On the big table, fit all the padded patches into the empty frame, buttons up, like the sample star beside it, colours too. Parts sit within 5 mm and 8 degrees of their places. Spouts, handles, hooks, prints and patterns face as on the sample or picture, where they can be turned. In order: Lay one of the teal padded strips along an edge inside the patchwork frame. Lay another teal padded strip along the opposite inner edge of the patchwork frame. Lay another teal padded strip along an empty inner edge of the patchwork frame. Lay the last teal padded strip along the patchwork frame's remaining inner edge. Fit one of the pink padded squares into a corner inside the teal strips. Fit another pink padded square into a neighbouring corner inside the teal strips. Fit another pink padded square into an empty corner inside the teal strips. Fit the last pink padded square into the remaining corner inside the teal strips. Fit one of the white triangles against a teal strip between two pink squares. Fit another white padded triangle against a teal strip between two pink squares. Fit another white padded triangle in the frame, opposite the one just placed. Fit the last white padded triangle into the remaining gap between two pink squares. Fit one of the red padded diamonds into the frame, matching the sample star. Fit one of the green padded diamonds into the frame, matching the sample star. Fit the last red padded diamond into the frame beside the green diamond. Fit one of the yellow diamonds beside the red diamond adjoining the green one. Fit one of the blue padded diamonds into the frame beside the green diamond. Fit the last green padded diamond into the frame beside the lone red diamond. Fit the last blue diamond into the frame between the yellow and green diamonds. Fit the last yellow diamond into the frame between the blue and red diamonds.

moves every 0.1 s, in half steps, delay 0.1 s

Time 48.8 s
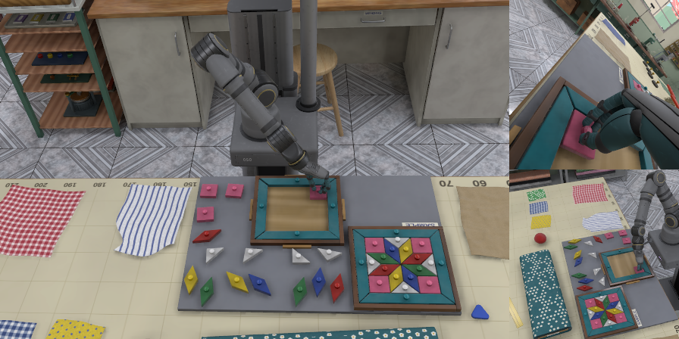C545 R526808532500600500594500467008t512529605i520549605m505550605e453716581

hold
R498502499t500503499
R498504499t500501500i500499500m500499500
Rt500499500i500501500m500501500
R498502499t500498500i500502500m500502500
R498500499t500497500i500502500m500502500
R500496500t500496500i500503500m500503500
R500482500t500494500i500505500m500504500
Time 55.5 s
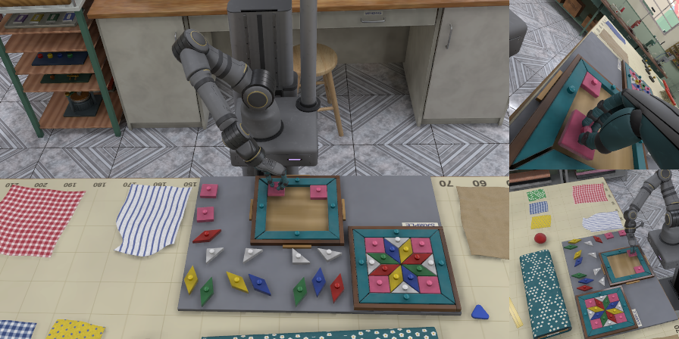C545 R495804534500600500596500471008t514529605i521549605m505549605e436724601

R500516500
R500518500
R497516501
R497512501
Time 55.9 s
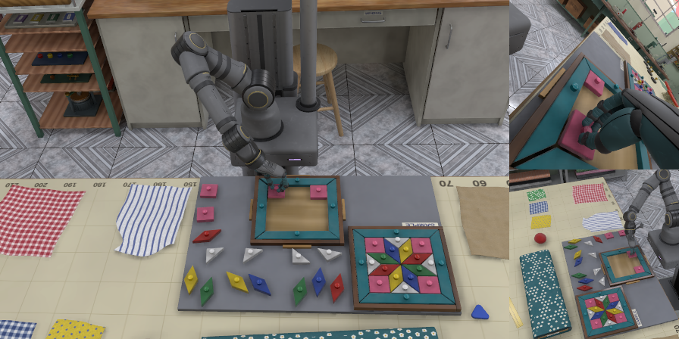C545 R495807534500600500596500472008t514529605i521549605m505549605e435725599

R496506503
hold
hold
hold
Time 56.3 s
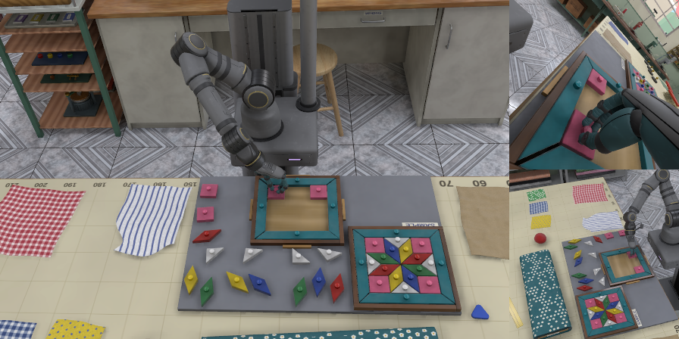C545 R494808534500600500596500472008t513529605i521549605m505549605e435725599

R498502499t500503499
R498504499t500501500i500499500m500499500
R498502499t500499500i500501500m500501500
Rt500498500i500502500
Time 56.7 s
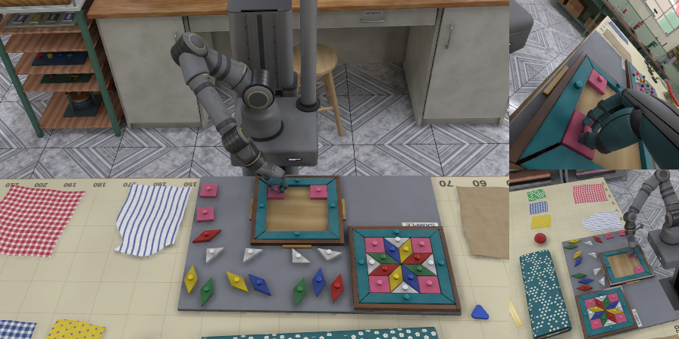C545 R494808534500600500596500472008t513529605i521549606m505550605e435725599

R498500499t500497500i500502500m500502500
R500496500t500496500i500503500m500503500
R500482500t500494500i500504500m500505500
R498468499i500504500m500503500
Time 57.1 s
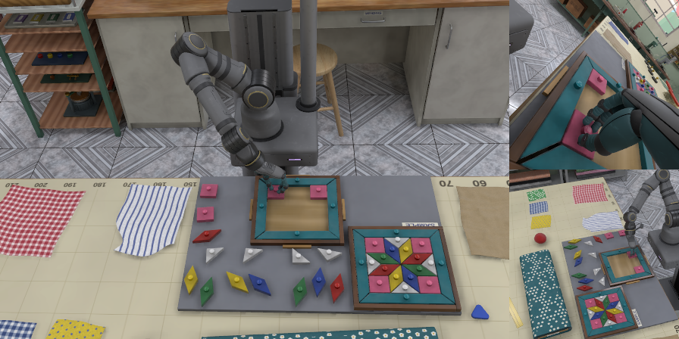C545 R494808534500600500596500472013t513526605i521552606m505552605e435725599

R484466501500508500500t500498500i499502500
R465470503500518500500
R435476506500528500500
R409476509500534500500
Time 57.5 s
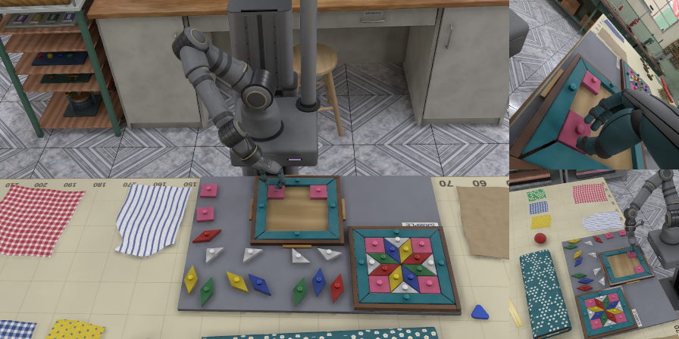C545 R491803534500600500594500467019t513523605i520555605m505555605e436724604

R390482510500536500500
R383488511500538500500t499501500
R381496510500538500500
R381500510500538500500
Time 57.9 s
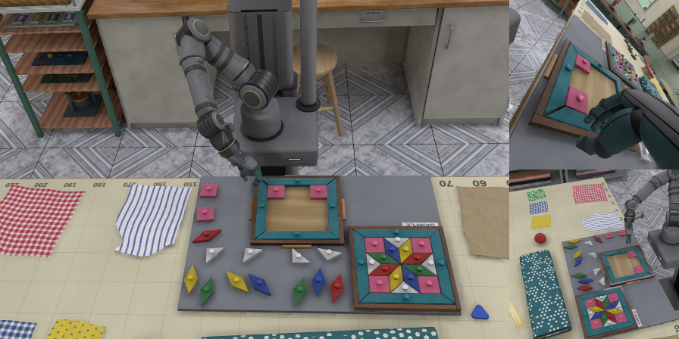C545 R473800536500600499585500448019t513524605i520555605m505555605e437724618

R381502510500538500500
R383506511502538501500
R393510510502538501500
R409514509502534501500
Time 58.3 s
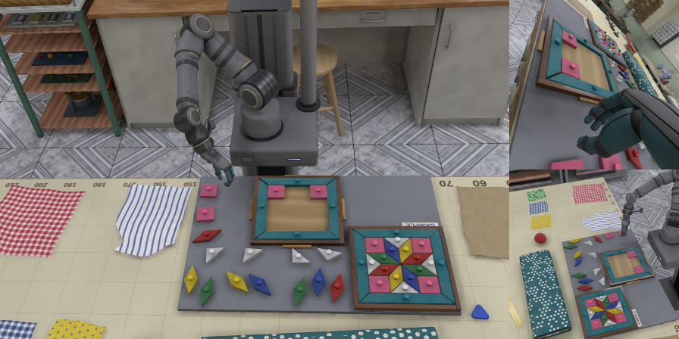C545 R453800538501600499572499430018t512524605i520555605m505555605e439726627

R435524506499526502500
R461530503499516502500
R484526501
hold
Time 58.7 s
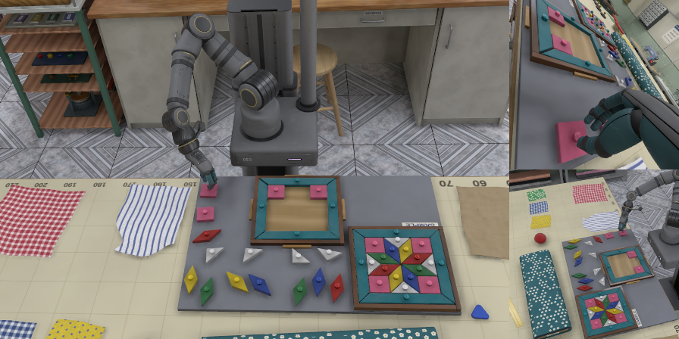C545 R442804540500600499561499421018t512524605i520555605m505555605e439727629

hold
hold
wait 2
R499508497500502500500
R499516497
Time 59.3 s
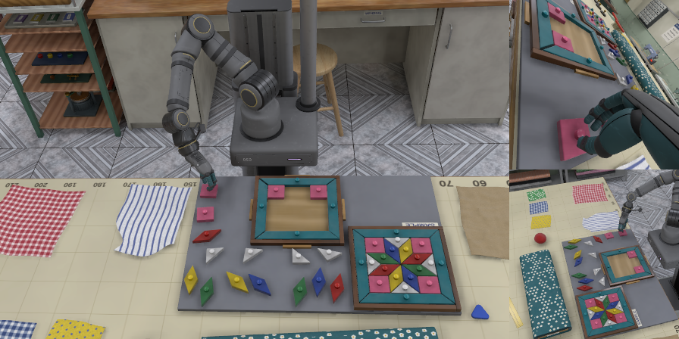C545 R442805540500600499561500420018t512524605i520555605m505555605e439727629

R500522496
R501522498
R501516498
hold
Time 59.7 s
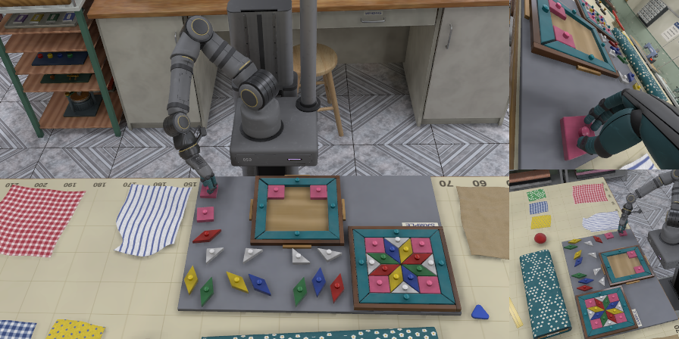C545 R442809540500600499560500420018t512524605i520555605m505555605e438728628

hold
Rt500504500i500497500m500497500
Rt500506500i500494500m500495500
Rm500495500
Rt500506500i500494500m500495500
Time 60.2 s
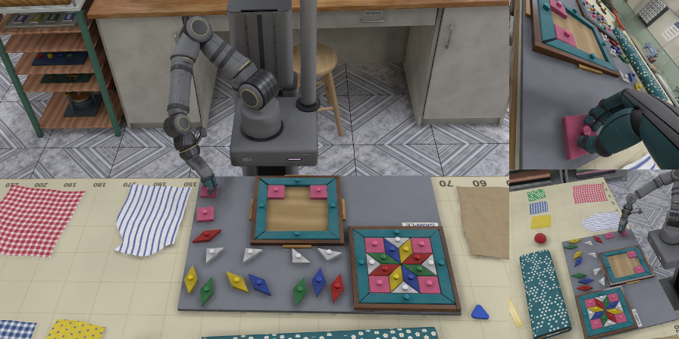C545 R442809540500600499560500420014t512526605i520552606m505553605e438728628

Rt500501500i500494500m500495500
Ri500499500m500495500
Rt500505499i499497499m500499499
Rt501508498
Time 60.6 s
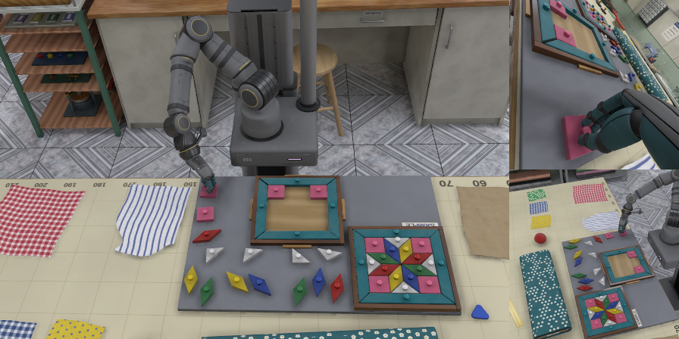C545 R442809539500600499560500420008t512527605i521549606m505547606e438728628

R500500500t501507498i499497499
R501486498m500499499
R502468496
R512454490
R526450479
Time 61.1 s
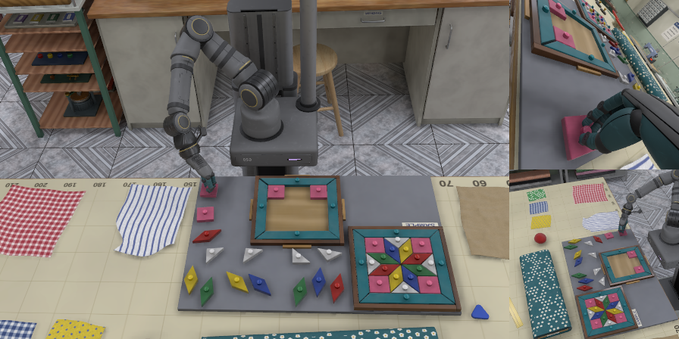C545 R442807539500600499560500420008t512529605i520549606m505549605e438727628

R553458459502498501500
R575466443
R592478432501498498500
R597486430
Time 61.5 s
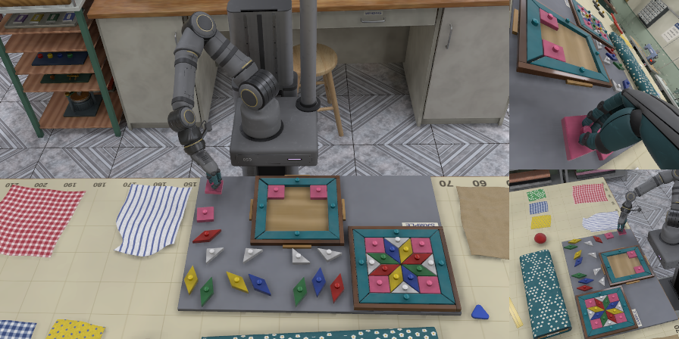C545 R449800534499600500560500420008t512529605i520549606m505549605e441723625

R598494428498498499500
R598496428
R598500428500498500500
R597502430500498500500
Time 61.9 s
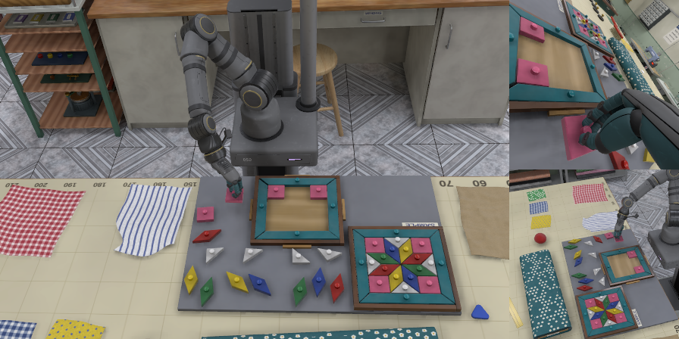C545 R466798522500600500561500421008t512529605i520549606m505549605e443718612

R597506430
R594506431498498499500
R587510436
R574512445498498499500
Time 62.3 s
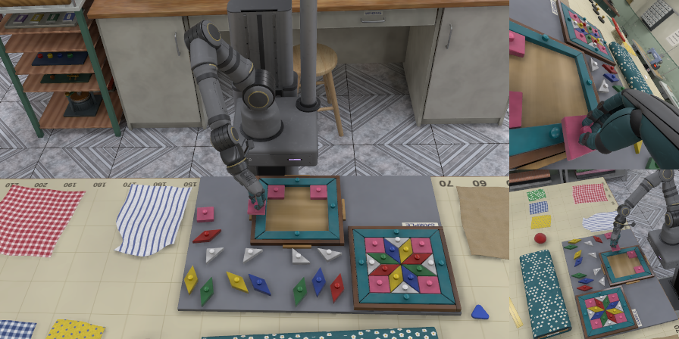C545 R482799510499600500562501421008t512529605i520549606m505549605e448715596

R553522461
R531530477
R513526491
hold
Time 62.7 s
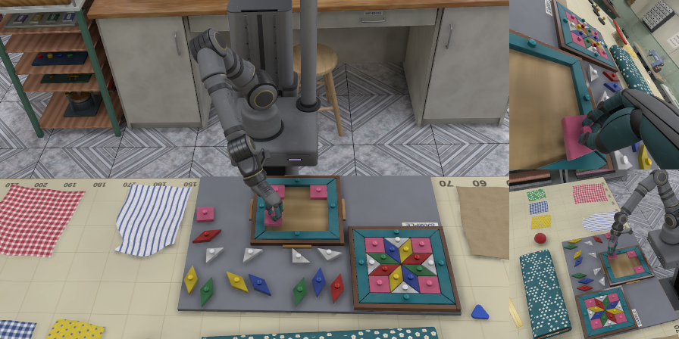C545 R492802503500600500562500422008t512529605i520549606m505549605e452715585

hold
hold
R500500500500498500500
hold
hold
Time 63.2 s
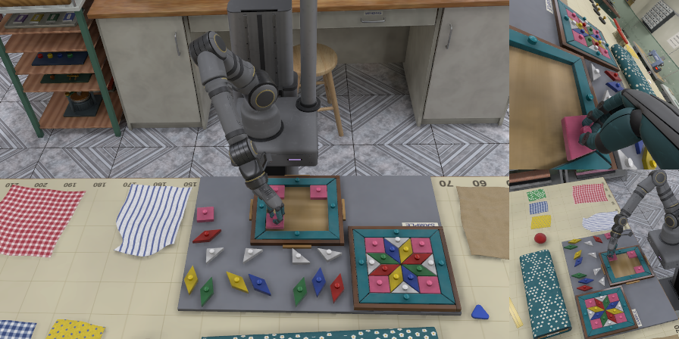C545 R493804503500600500563500422008t512529605i520549606m505549605e452716583

hold
R498502499500502500500
R498506499500504500500
R500512500
R500518500
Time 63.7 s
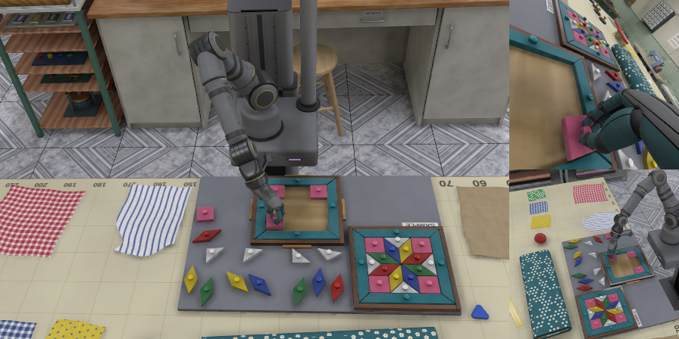C545 R493805503500600500562500422008t512529605i520549606m505549605e452716583

R498520499500502500500
R497518496
hold
R497506496
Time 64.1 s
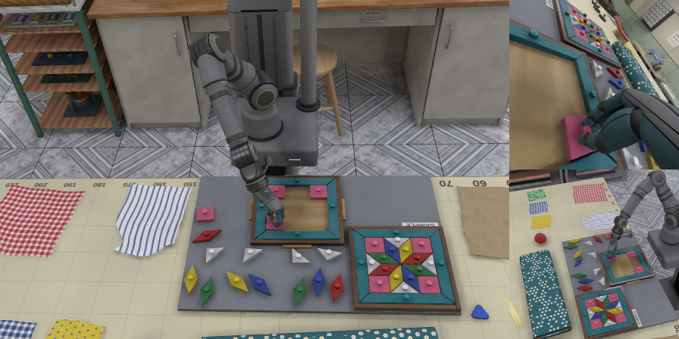C545 R493808502500600500561500421008t512529605i520549606m505549605e452716582

hold
hold
hold
R499504497t500503499i500498499m500499500
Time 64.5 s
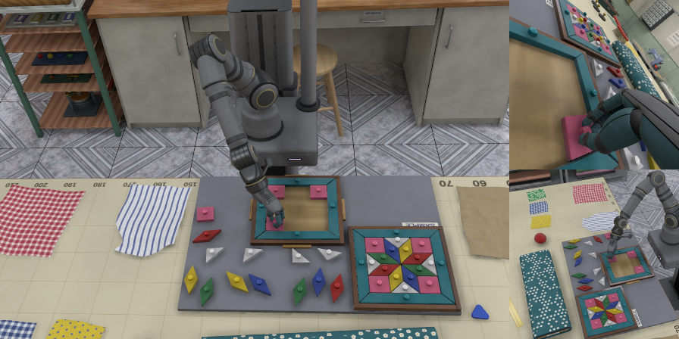C545 R493808502500600500561500421008t512529605i520549606m505549605e451717581

Rt500501500i500501500m500500501
Rt500499500m500501500
R498502499t500498500i500502500m500502500
Rt500497500i500503500m500503499
R498498499t500496500i500504500m500504500
R498482499t500494500i500507500m500504500
R498468499
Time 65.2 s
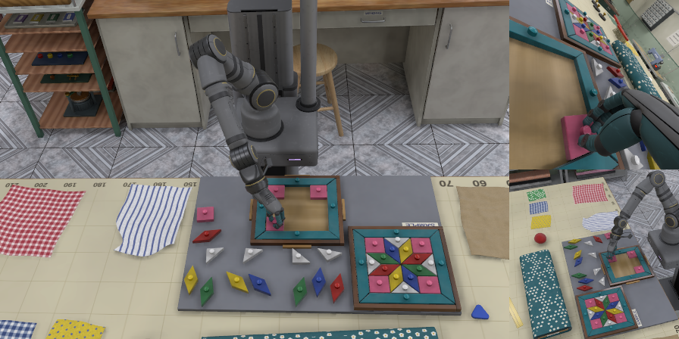C545 R493808502500600500561500421014t512526605i520552606m505552605e451717581

R485464504500506500500t500498500i500503500m500502500
R467470508500512500500t500501500i499500500
R434476516500518500500
R408478524501522498500i500499500
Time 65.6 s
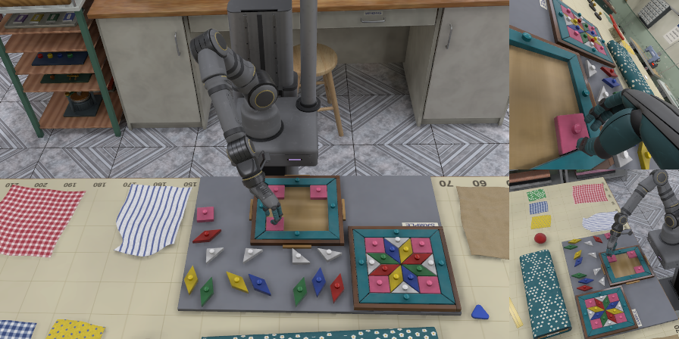C545 R489803503500600500558500419020t512523605i520556606m505554605e452715585

R387482529500524500500i500499500
R382488531500526500500
R382494531500526500500
R382500531500526500500
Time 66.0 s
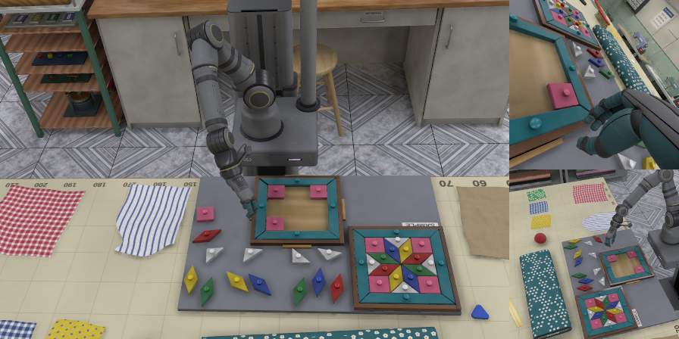C545 R472800508500600499546499411019t512524605i520555606m505555605e449714596

R380504530502526501500
R383506529502526501500
R393510527502524501500
R410514525500524500500
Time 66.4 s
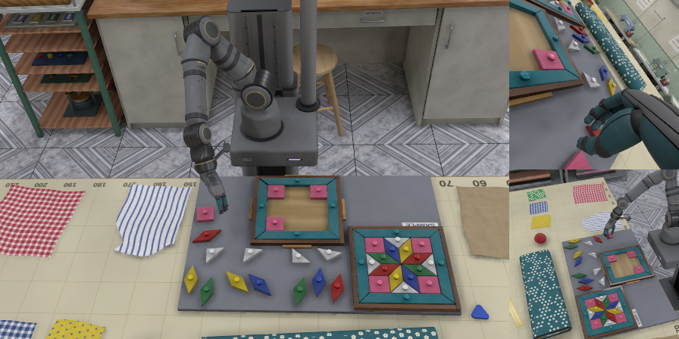C545 R452800513500600500532500405019t512524605i520555606m505555605e446715604

R438524516500518500500
R462532508
R483526503
hold
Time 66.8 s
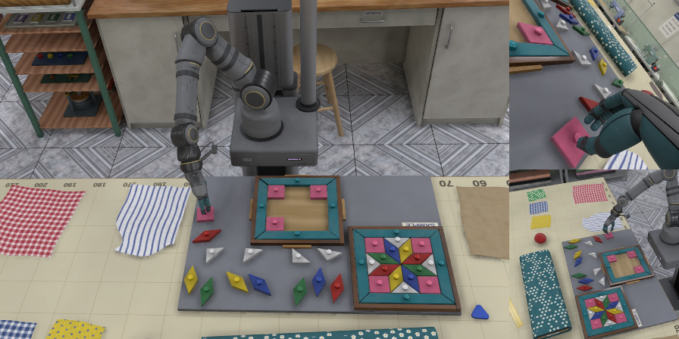C545 R442805516500600500523500403019t512524605i520555606m505555605e443717607

R498504499
hold
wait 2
R501506498500502500500
R503514499
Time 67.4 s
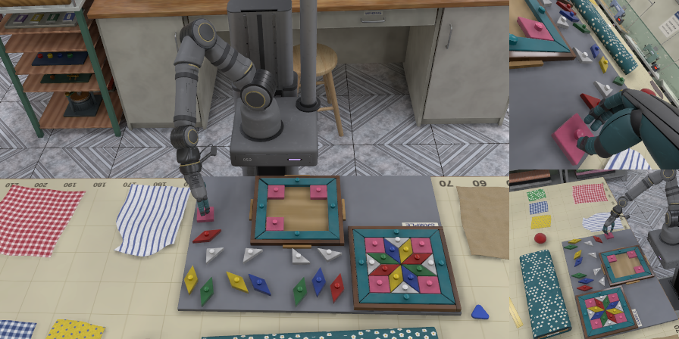C545 R441806516500600500523500403019t512524605i520555606m505555605e443718606

R503520499
R500522500
R500516500
hold
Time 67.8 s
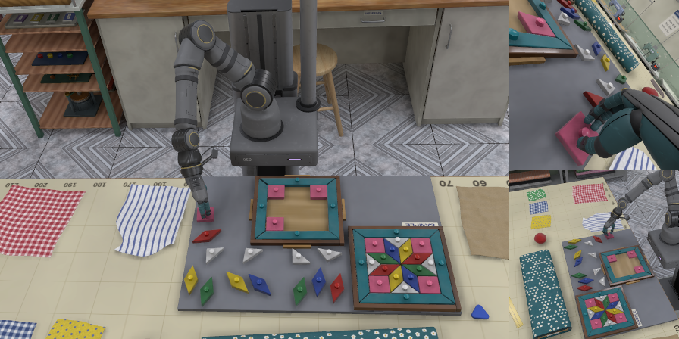C545 R441809516500600500522500402019t512524605i520555606m505555605e442718605

hold
Rt500504500i500496500m500497500
Rt501506500i500494500m500495500
Ri500494500
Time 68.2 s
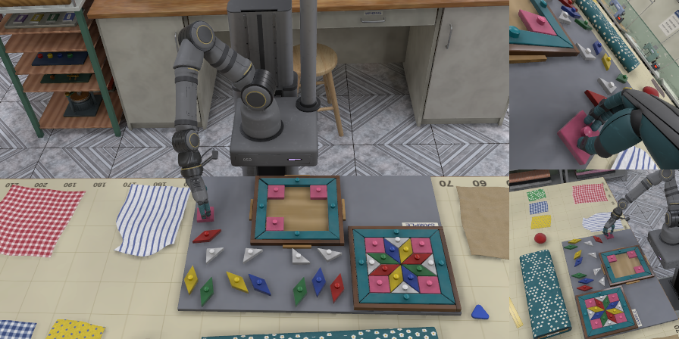C545 R441809516500600500522500402016t512525605i520553606m505553605e441718605

Rt500506500i500493500m500495500
Rt500501500i500493500m500495500
Rt500503499i500497499m500499500
Rt501506498i499497498m500499499
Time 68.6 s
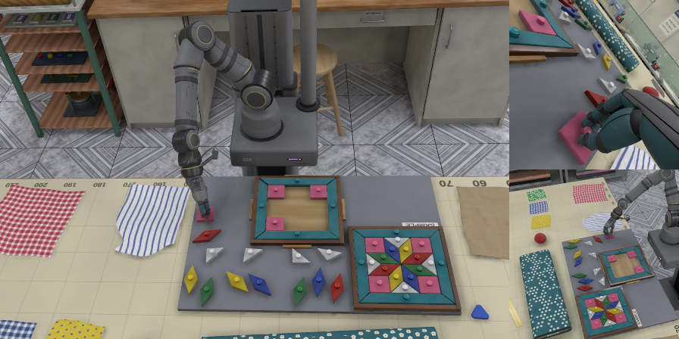C545 R441809516500600500522500402008t512527605i521548607m505549606e441718605

hold
R498498499
R499484497
R502468496
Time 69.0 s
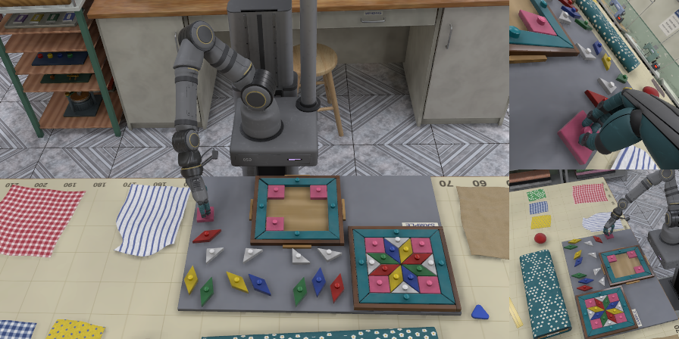C545 R441809516500600500522500402008t513528605i520548606m505550605e441718605

R518454495e533474505
R538452492500502500500e546466502
R576458486e561458490
R605468481500504500500e570456481
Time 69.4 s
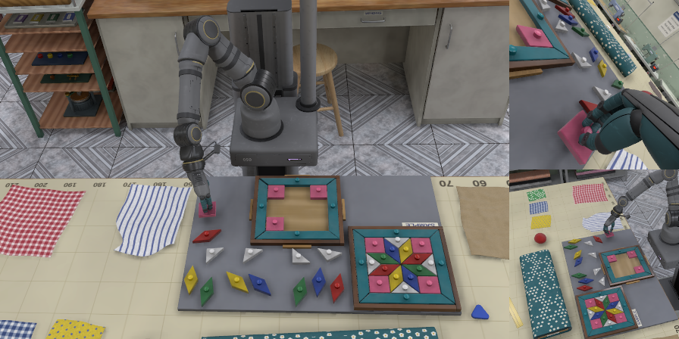C545 R445802515500600500522500402008t513528605i520548606m505550605e446715606

R628478476500504500500e579456470
R637488476500506500500e584462466
R637494476e589468464
R637496476500504500500e592474463
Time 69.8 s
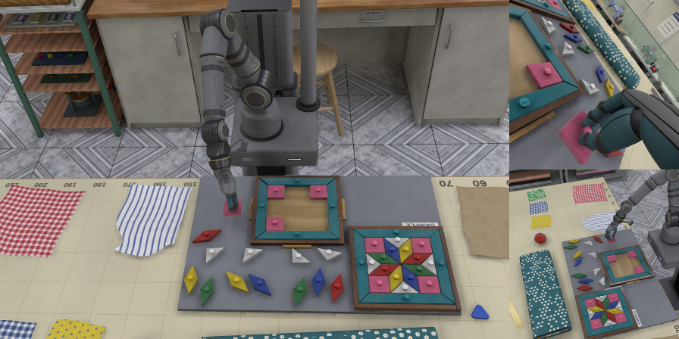C545 R466799511500600500519500402008t513528605i520548606m505550605e459708602

R627498478500504500500
R620500479501504498500
R608500480501504498500
R601500481
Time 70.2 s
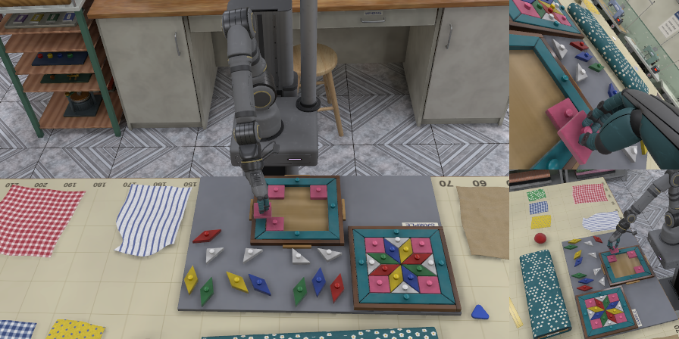C545 R487799508500600501516501401008t513528605i520548606m505550605e474704596

R596500481498502499500
R603504482498502499500e522506469
R617506480498504499500e515510456
R622508480500504500500e510516444
